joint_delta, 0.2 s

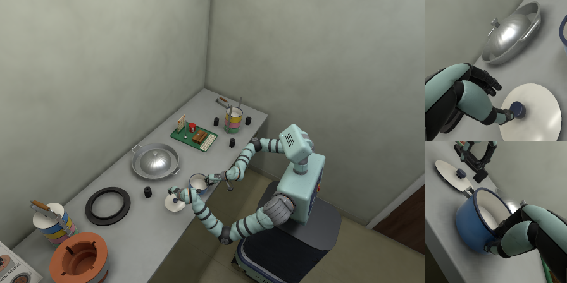R joints 82 15 -72 99 41 -96 108, 518 145 41, 32 12 -94, 88 34 34, 0, tips 12 31 105, 17 41 105, 3 45 105. L joints 41 29 16 101 64 -103 27, 617 339 71, 18 -3 -98, -97 16 -18, 37, tips 13 -14 105, 18 -64 106, 3 -64 105. Torso joints 151. Base. Camera 119 941 1312, 32 -63 -71, -85 -52 8

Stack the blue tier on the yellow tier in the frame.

R500502503506500495502500t503516494i500495498m501496498 L500500500501500500501501t500500500 B500500500
